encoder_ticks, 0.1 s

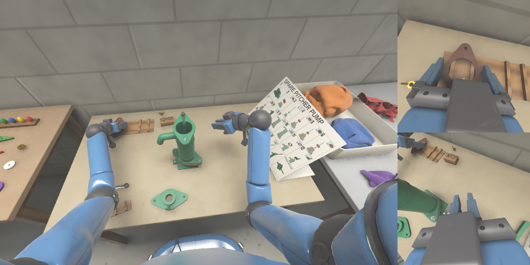R joints 7 15 119 35 -95 -33, 588 -146 169, 57 51 -64, 67 -74 0, 19. L joints 18 32 65 17 -50 -22, 766 386 29, 76 1 -65, 2 -100 0, 91. Torso joints 515. Base. Camera 106 -9 716, 63 -7 -78, -11 -99 0
2124,2218,3403,2449,968,1673,19,2254,2412,2790,2244,1477,1793,91,515,0,0,2048

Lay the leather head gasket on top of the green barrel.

2124,2218,3403,2449,968,1673,19,2254,2412,2790,2243,1476,1793,88,515,0,0,2048
